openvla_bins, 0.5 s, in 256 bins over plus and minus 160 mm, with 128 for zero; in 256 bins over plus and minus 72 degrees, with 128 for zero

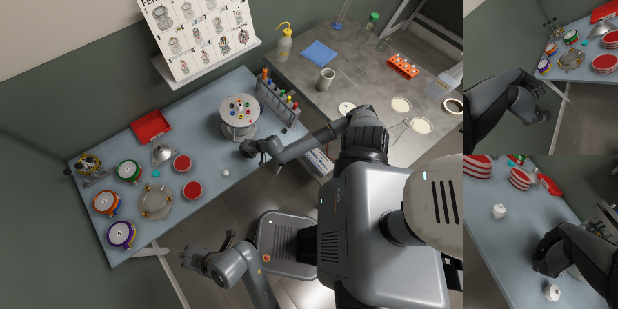R 79 1 1110, 1 39 92, -87 -45 20, 19, tips 17 28 123, 25 64 125, 6 64 124, -13 41 58. L -109 337 726, 1 41 91, 99 13 -7, 37, tips 17 -20 124, 26 -73 125, 6 -73 125, -13 -40 66. Base. Camera 1043, -2 -40 -92

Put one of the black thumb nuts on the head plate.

88 103 60 128 128 126 12 128 128 128 128 128 128 128 128 128 128 129 127 128 128 128 128 128 128 98 128 128 128 128 128 128 128 128 128 128 128 128 128 128 128
